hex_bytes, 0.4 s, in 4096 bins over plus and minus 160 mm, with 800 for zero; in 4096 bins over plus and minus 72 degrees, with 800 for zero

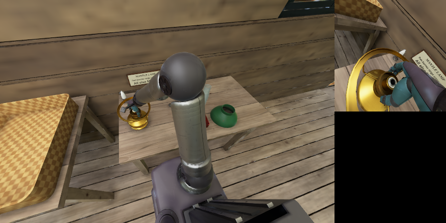R -216 600 466, -1 100 -1, -70 0 71, 66, tips 16 7 125, 25 88 126, 5 88 125, -10 42 56, -22 41 51. Base. Head -17 52. Camera 729, 0 79 62, 100 0 0

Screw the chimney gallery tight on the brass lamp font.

7FE7FA8017FF803A25765800800800800800800800800800800800800800800800800800800800800
